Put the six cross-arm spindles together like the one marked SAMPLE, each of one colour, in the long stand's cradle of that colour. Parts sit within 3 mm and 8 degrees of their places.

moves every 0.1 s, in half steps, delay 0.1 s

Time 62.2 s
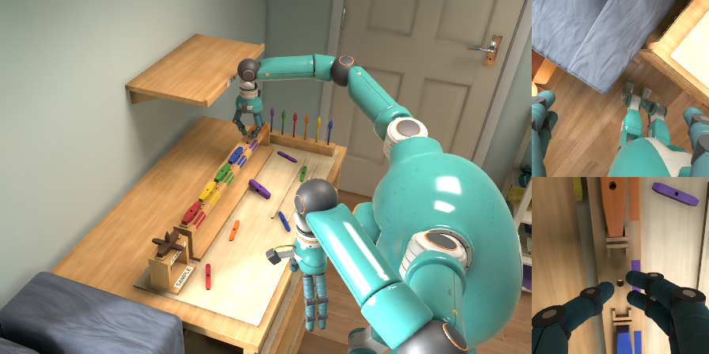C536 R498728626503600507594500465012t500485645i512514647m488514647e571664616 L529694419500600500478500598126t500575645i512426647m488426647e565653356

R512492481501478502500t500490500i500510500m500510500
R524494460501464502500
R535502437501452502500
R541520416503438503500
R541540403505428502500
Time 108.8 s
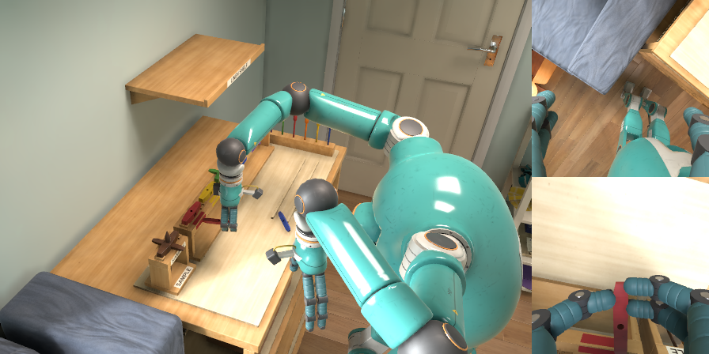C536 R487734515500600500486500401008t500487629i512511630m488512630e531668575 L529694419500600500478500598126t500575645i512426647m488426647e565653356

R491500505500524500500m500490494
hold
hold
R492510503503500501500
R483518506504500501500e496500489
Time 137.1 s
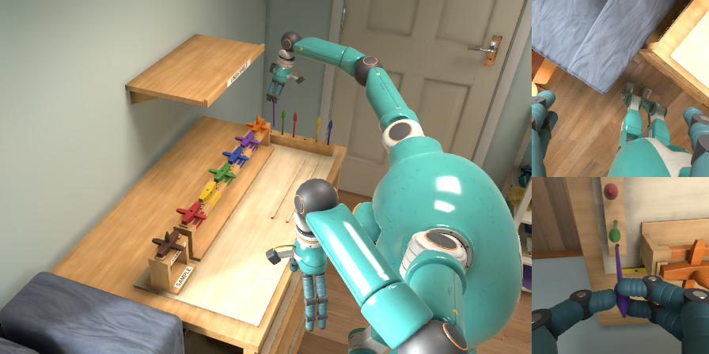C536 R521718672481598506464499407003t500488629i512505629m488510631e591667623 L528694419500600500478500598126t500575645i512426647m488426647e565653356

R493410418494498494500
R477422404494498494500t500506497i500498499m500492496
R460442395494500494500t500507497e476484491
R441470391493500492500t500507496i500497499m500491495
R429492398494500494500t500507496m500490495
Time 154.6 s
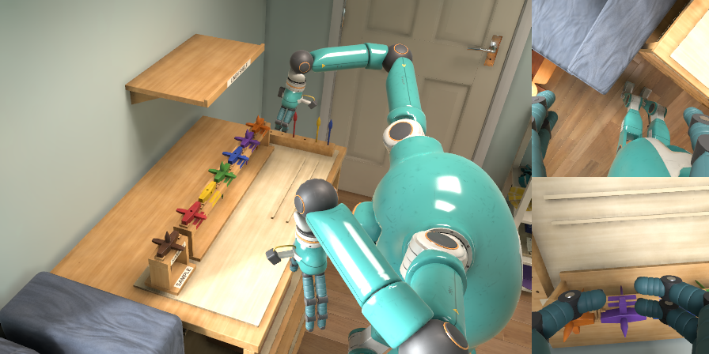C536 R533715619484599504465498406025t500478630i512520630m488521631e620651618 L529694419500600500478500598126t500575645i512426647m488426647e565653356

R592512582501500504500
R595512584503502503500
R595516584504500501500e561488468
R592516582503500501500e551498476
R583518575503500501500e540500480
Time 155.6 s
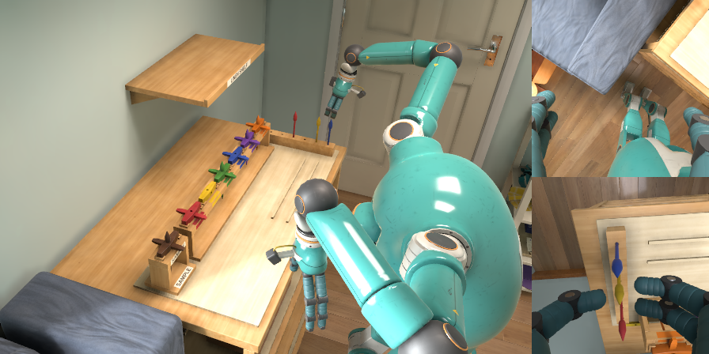C536 R573722654480598506465499406025t500478630i512520630m488521631e643647607 L529694419500600500478500598126t500575645i512426647m488426647e565653356

hold
hold
R500512500
R500528500
R498542501
R498546501t500505500i500496500m500495500
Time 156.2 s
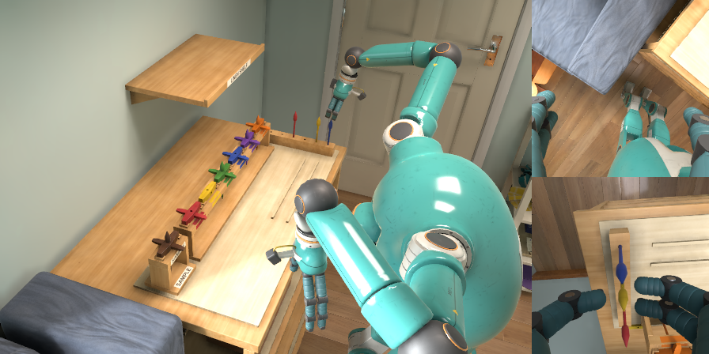C536 R573725655481598507465500406025t500478630i512520630m488521631e642647607 L529694419500600500478500598126t500575645i512426647m488426647e565653356

R500542500t500506500i500495500
R500534500m500494500
R500518500t500503500i500495500m500494499
Rt500502500i500495500m500494499
Rt500503500i500495500m500495500
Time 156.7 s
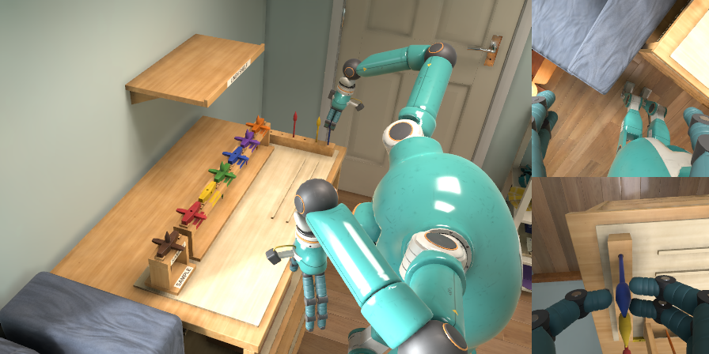C536 R573735655481598507465500406014t500484630i512515630m488514631e640648609 L529694419500600500478500598126t500575645i512426647m488426647e565653356

Rt500503500i500495500m500495500
R500498500t500504500i500495500m500495500
R500488500t500499500i500498500m500501500
R500474500t500502497i500498498m500498498e511500494
R500456500t500506496i500496497m500495497e514500491
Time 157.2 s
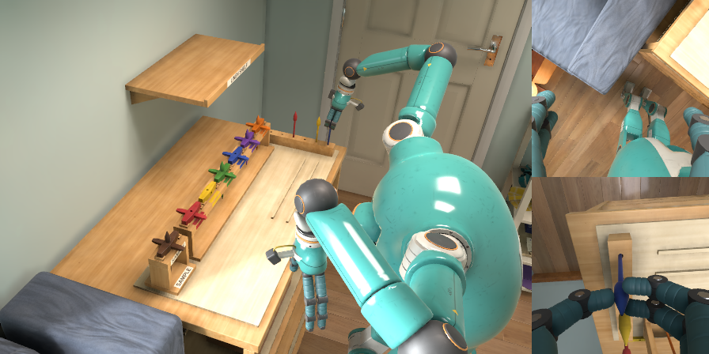C536 R573734655481598507465500406006t500486631i512510631m488509631e640648609 L529694419500600500478500598126t500575645i512426647m488426647e565653356

R499446498t500507495m500494496e513496489
R494456496t500505497i500497498m500496498
R488468489499500498500
R471470476497500497500t500504498
R452464459496500495500t500505498m500495498
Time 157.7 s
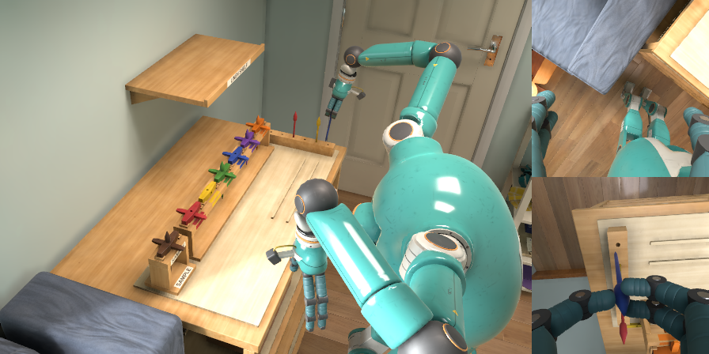C536 R572723654481598507465500406004t500488628i512508629m488509630e642647607 L529694419500600500478500598126t500575645i512426647m488426647e565653356

R432456445496500495500
R418452435495500498500e463504521
R411452431495500498500e453512529
R407454433e440516534
R405458433497500497500i500497500m500494497
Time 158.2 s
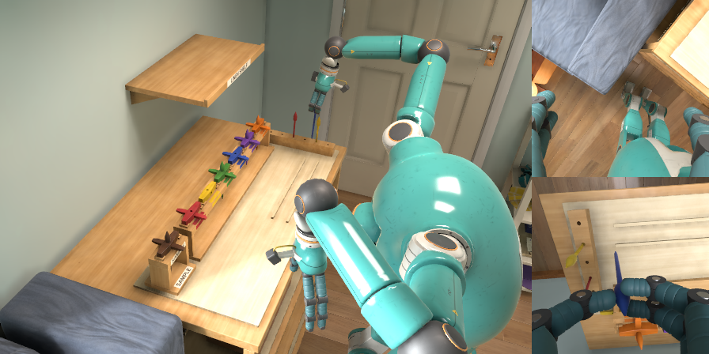C536 R553711639484599504465498406004t500488629i512508629m488509630e633647612 L529694419500600500478500598126t500575645i512426647m488426647e565653356

R402462432
R399466435497498499500t500506497i500497499m500493496
R398470438497498497500i500497499
R395476441m500492496
R392482444497500499500t500507497
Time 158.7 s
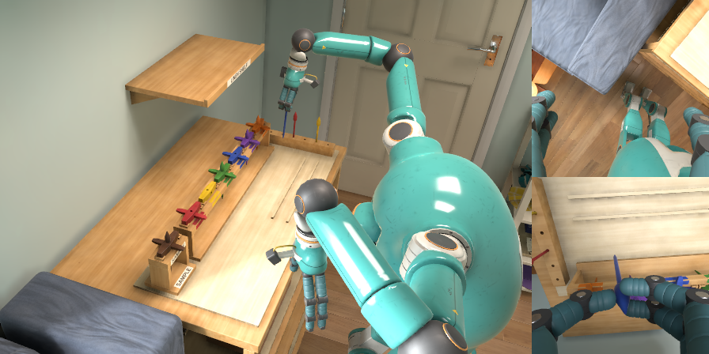C536 R526700621487599501465497406003t500488629i512508630m488509630e608656621 L529694419500600500478500598126t500575645i512426647m488426647e565653356

R389490448497500499500i500496498e364542488
R388496452497500497500t500507496e370530473
R396504462m500491495e388520465
R412512473499498498500t500507496
R440512485
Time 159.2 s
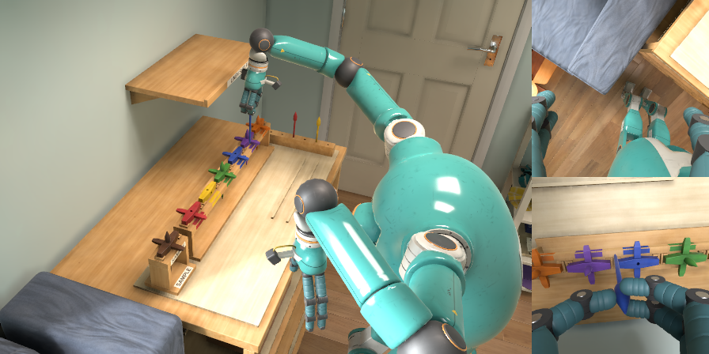C536 R494698607489599499465495407003t500488629i512508630m488509631e568667615 L528694419500600500478500598126t500575645i512426647m488426647e565653356

R463512492498500501500
R483506500
hold
hold
hold
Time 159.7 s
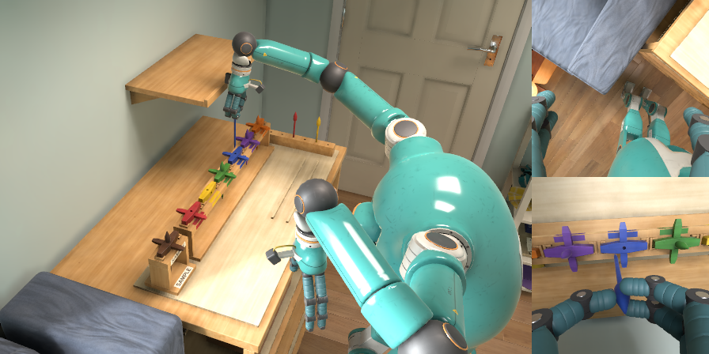C536 R487700605490599498465494407003t500488629i512508630m488509631e563668613 L529694419500600500478500598126t500575645i512426647m488426647e565653356

R501500491
R504500482498500501500
R505502477
R504502480498498501500
R502506489
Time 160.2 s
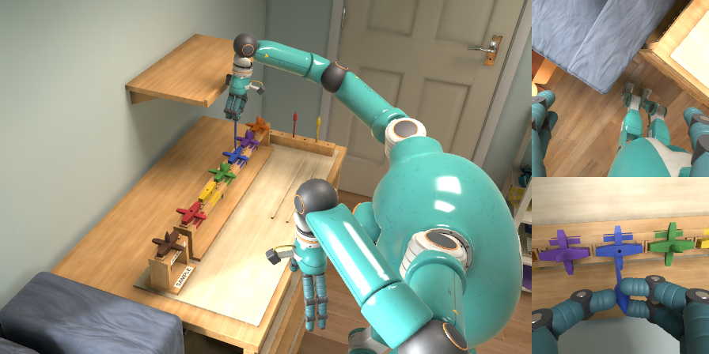C536 R488700602489599497465493407003t500488629i512508630m488509631e564668613 L529694419500600500478500598126t500575645i512426647m488426647e565653356

R501510496498500501500
R500514500
R500516500
hold
R500504500
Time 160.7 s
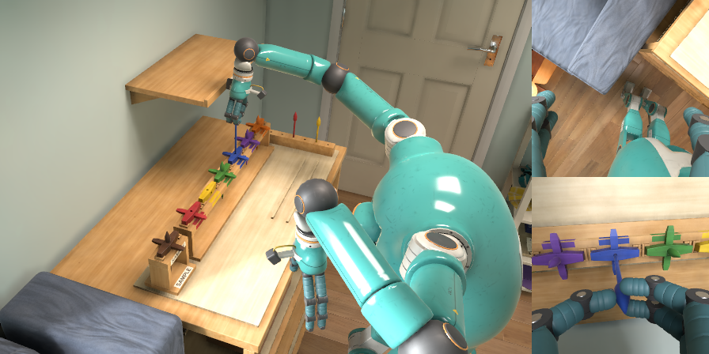C536 R488703601489599496465492406003t500488629i512508630m488509631e565669614 L529694419500600500478500598126t500575645i512426647m488426647e565653356

hold
hold
R500514500
R500530500
R500552500
R498568501
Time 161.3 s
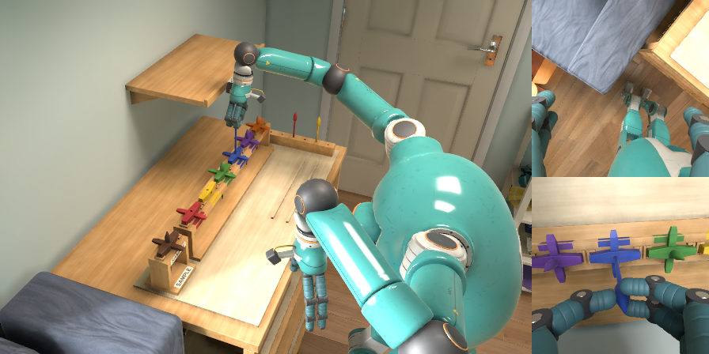C536 R488708601489599496466492406003t500488629i512508630m488509631e566672615 L529694419500600500478500598126t500575645i512426647m488426647e565653356

R498584501
R500588500
R500570500
R501544502
R500522500
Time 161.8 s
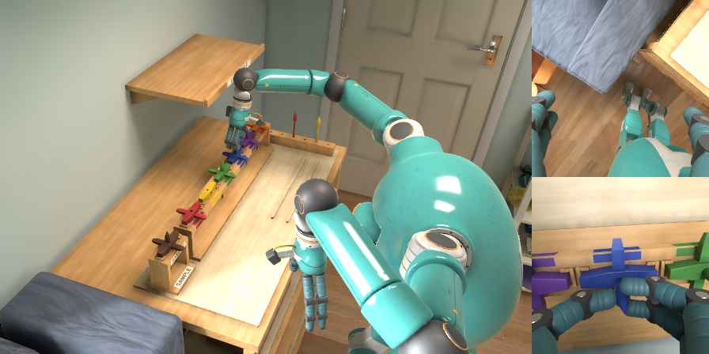C536 R488728601489599496466492406003t500488629i512508630m488509631e568678617 L529694419500600500478500598126t500575645i512426647m488426647e565653356

Rm500490494
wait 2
Rt500504498i500498499m500495497
Rt500501500i500499500m500499500
Rt500498500i500502500m500501500
Rt500497500i500503500m500503500
Rt500496500i500505500m500504500
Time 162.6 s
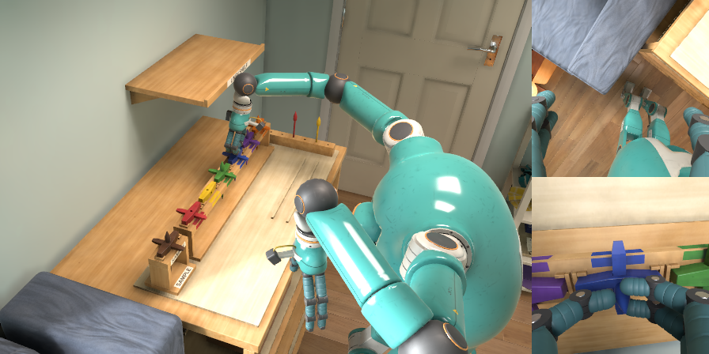C536 R488730601489599496466492406005t500487630i512508630m488510631e568679617 L529694419500600500478500598126t500575645i512426647m488426647e565653356

Rt500492501i500510500m500509500
Rt500493500i500511501m500510500
Ri500508501
Rm500503500
Ri500501500
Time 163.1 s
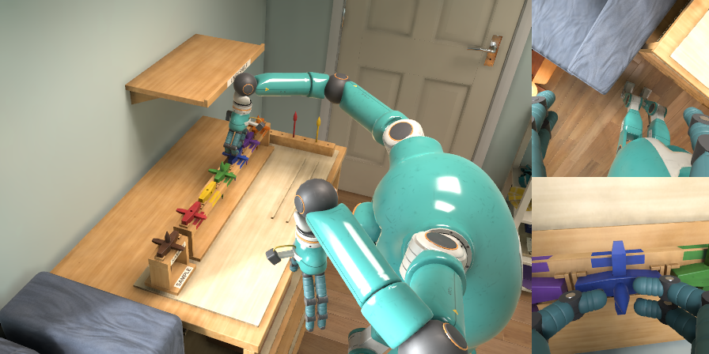C536 R488730601489599496466492406025t500478629i512520631m488521631e568679617 L529694419500600500478500598126t500575645i512426647m488426647e565653356

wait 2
R500492500
R500478500
R503464503
R511452509503500501500
R529448530505500502500
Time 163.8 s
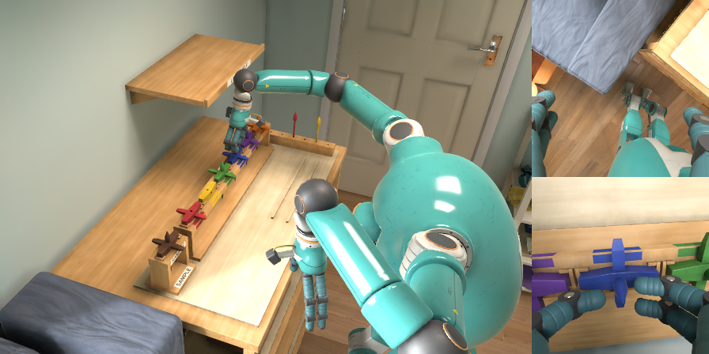C536 R488726601489599496466492406025t500478630i512520631m488520631e568678617 L529694419500600500478500598126t500575645i512426647m488426647e565653356

R554454558505502502500
R572466579506502504500
R581480593504500505500
R583490598503500503500
R582498601505500502500
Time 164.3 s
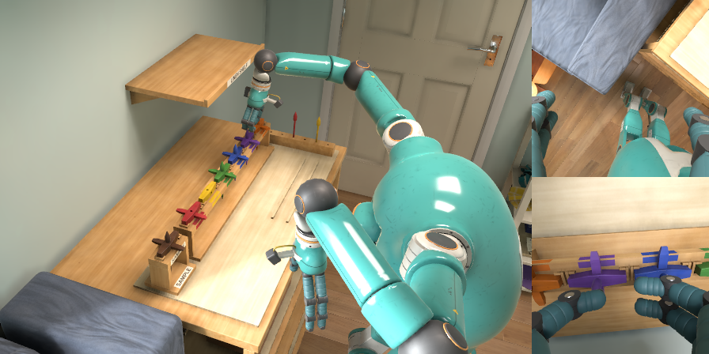C536 R506715620485599501465495406025t500478630i512520631m488520631e591667623 L529694419500600500478500598126t500575645i512426647m488426647e565653356

R579504600505500502500
R579508600503502503500
R580512602503502503500
R578516604505500502500
R574518597505500502500
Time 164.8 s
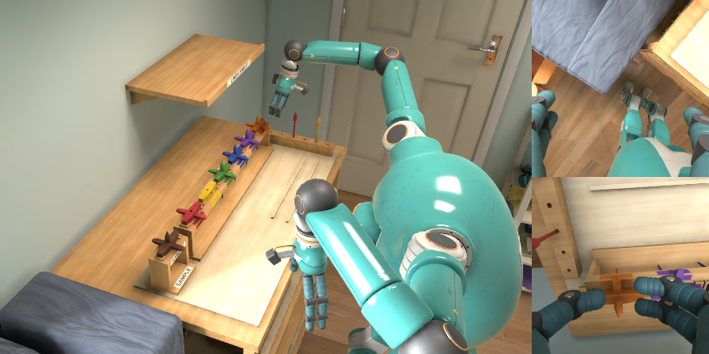C536 R526717645483598504465497406025t500478630i512520631m488520631e608657622 L529694419500600500478500598126t500575645i512426647m488426647e565653356

R566520585505502502500
R549520568
R532516544503500501500
R516512522e506504500
Re505508502
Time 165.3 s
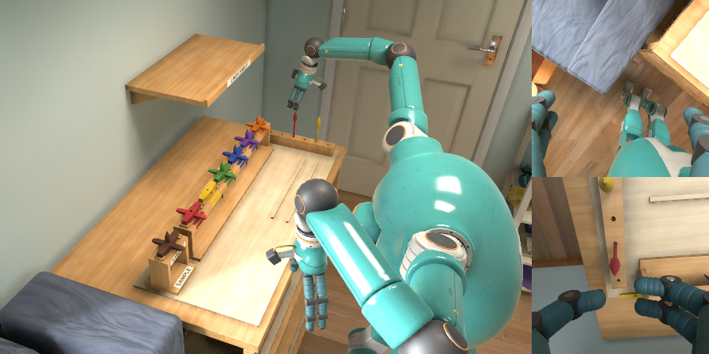C536 R541722666481598507465499406025t500478630i512520631m488520631e613653620 L529694419500600500478500598126t500575645i512426647m488426647e565653356

R500500500
hold
hold
R499514498
R499528498
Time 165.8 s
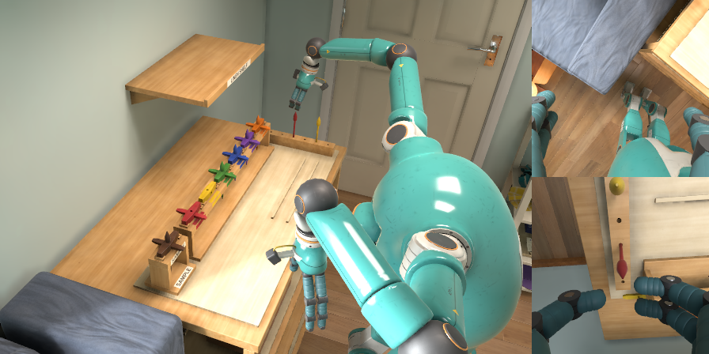C536 R542722667481598507465500406025t500478630i512520631m488520631e614654620 L529694419500600500478500598126t500575645i512426647m488426647e565653356

R500542500
R500548500t500505500i500496500m500495500
R500542500t500506500i500495500
R500532500i500495500m500494500
R500518500t500503500i500495500m500494500
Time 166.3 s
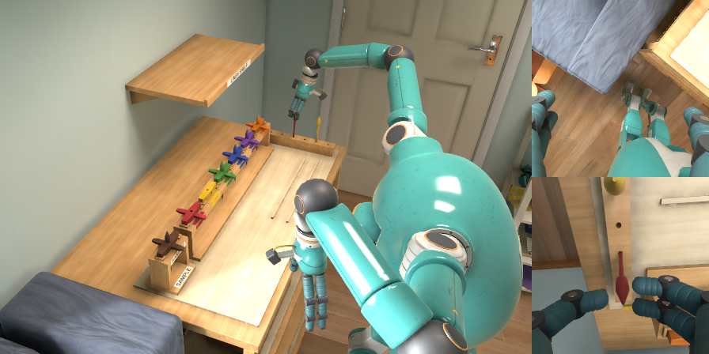C536 R542733666481598507465500406017t500483630i512517631m488517631e612656621 L529694419500600500478500598126t500575645i512426647m488426647e565653356

Rt500502500i500495500m500494500
Rt500503500i500495500m500494500
R500500500t500504500i500495500m500494500
R500498500t500499500i500495500m500499499
R500488500i500495500
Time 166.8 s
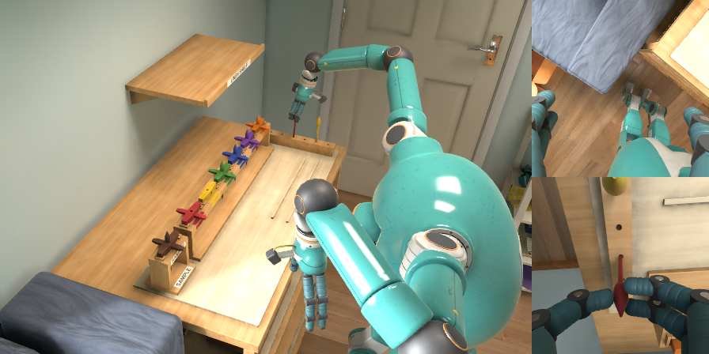C536 R542735666481598507465500406007t500486630i512510631m488510632e612656621 L529694419500600500478500598126t500575645i512426647m488426647e565653356

R500472500i500495500
R500454500t500505498i500499499m500496499
R499446498t500508496i500499497m500494497
R497456492t500507497i500500498m500494498
R491470486i500498498m500494497
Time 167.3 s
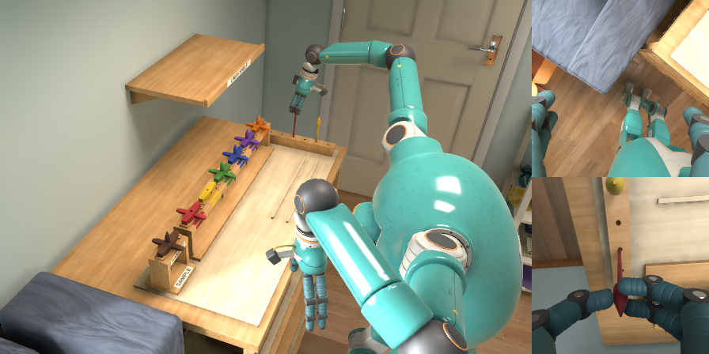C536 R542726666481598507465500406004t500486629i512506630m488509631e613654620 L529694419500600500478500598126t500575645i512426647m488426647e565653356

R479470463499500498500
R466462440497500499500t500505498m500493497
R455454420497500499500i500498500
R446452406497500497500
R442454399497500497500m500492495
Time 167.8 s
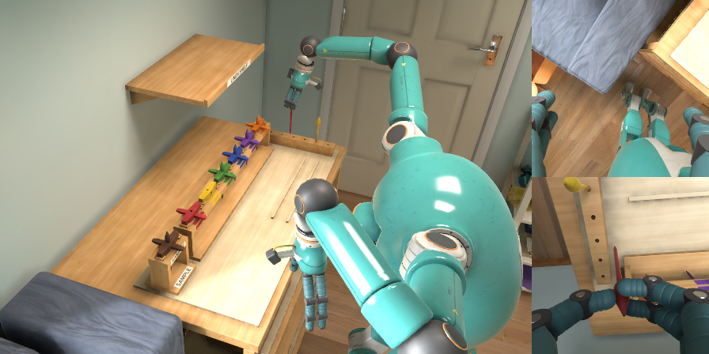C536 R535716654482598506464499407002t500488629i512505629m488509631e614652619 L529694419500600500478500598126t500575645i512426647m488426647e565653356

R441456398497498497500
R441460396
R440464394497500497500
R438468394
R436470395497500499500e411536499
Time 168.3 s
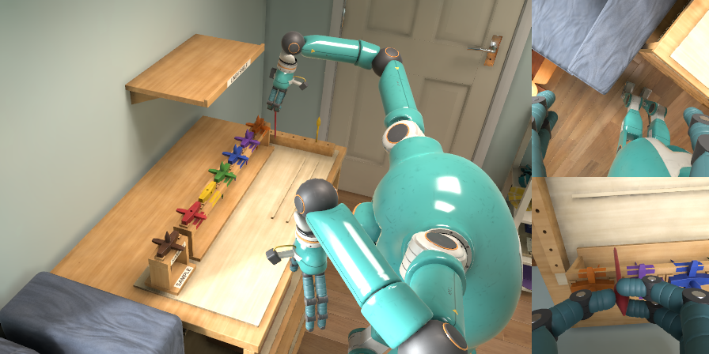C536 R519704626484599505465499406002t500488629i512505629m488509631e602660623 L529694419500600500478500598126t500575645i512426647m488426647e565653356

R437474393497500499500e401528490
R437476391497498497500e397522478
R435482393t500505497i500500501m500492495
R435482393497500499500e401506460
R435490393e409488451
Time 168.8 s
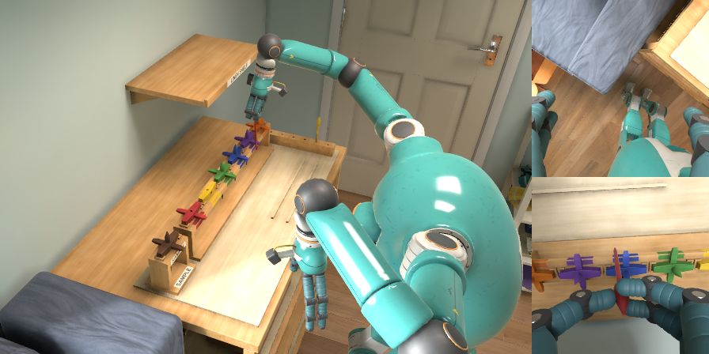C536 R501697596485599503465498406002t500488629i512505629m488509631e575667618 L529694419500600500478500598126t500575645i512426647m488426647e565653356

R435492391497500499500e415476443
R435492391497500499500e421470436
R434502394497500497500t500506497m500491494e421482430
R432502395e423492423
R432504395497500499500e426496414
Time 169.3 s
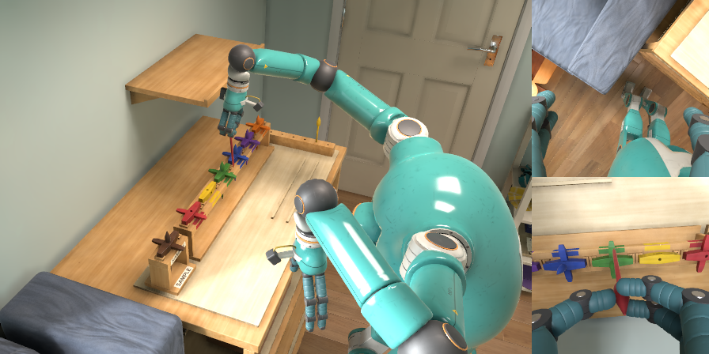C536 R483695567488599501465497407002t500488629i512505629m488509631e551663602 L529694419500600500478500598126t500575645i512426647m488426647e565653357

R434510394
R434516396498500501500
R438520407497500499500t500507497i500499501m500490494
R446520423t500507496i500498500m500489493
R461514448498500501500t500508496
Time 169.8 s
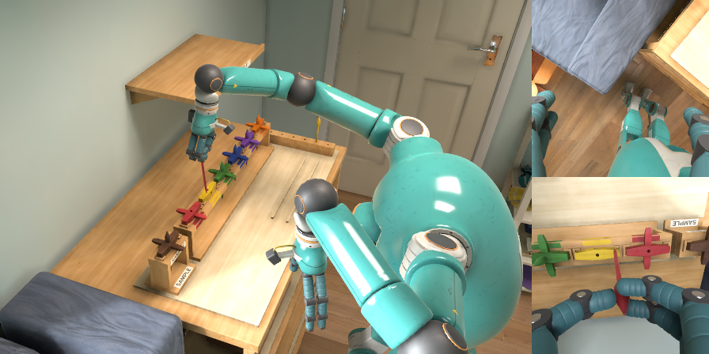C536 R465698539490599499464496407002t500488629i512505630m488509631e533662576 L529694419500600500478500598126t500575645i512426647m488426647e565653356

R475510471t500507496
R488504489t500506497i500499501m500490494
hold
R500500500
hold
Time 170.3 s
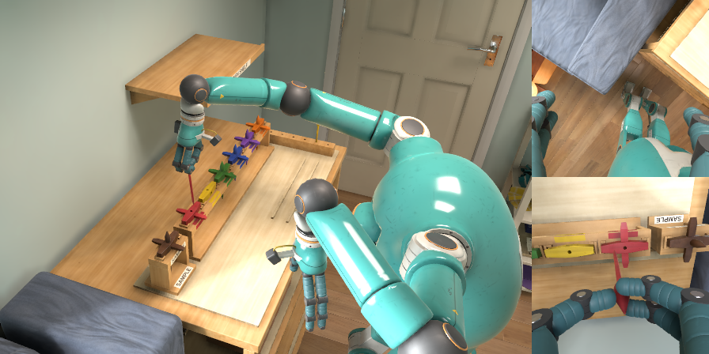C536 R459700531490599498464495407001t500488630i512504630m488509631e529663565 L529694419500600500478500598126t500575645i512426647m488426647e565653356

hold
R501500491499500503500
R502500482498498507500
R503500478498498507500
R504502480498500507500
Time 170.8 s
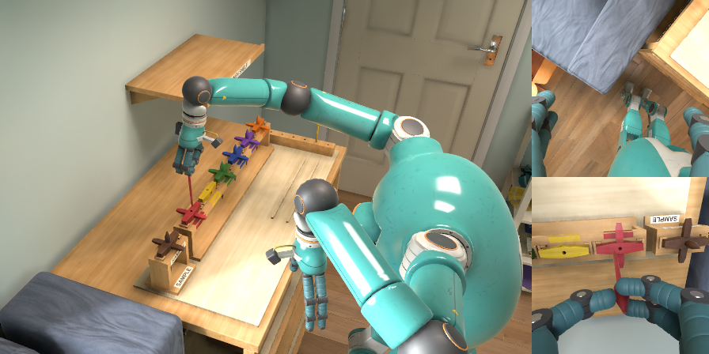C536 R459701528486599497466493406001t500488630i512504630m488509631e529663566 L529694419500600500478500598126t500575645i512426647m488426647e565653356

R502506487
R501510496
R500514500
R500516500
R500510500
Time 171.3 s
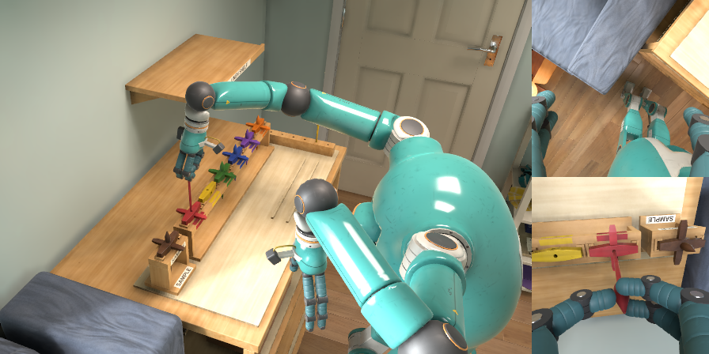C536 R460703526484599497465492407001t500488630i512504630m488509631e529664567 L529694419500600500478500598126t500575645i512426647m488426647e565653356

R500504500
hold
hold
R500514500
R498532501
R498552501i500501501m500490493
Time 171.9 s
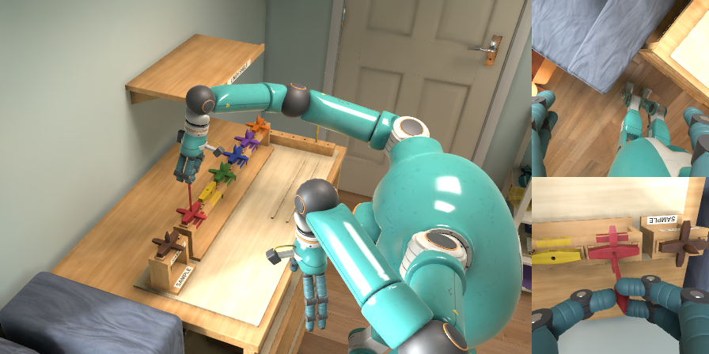C536 R460706526484599497465492407001t500488630i512504630m488509631e529666568 L529694419500600500478500598126t500575645i512426647m488426647e565653356

R500568500
R500584500
R500588500
R500570500
R500546500
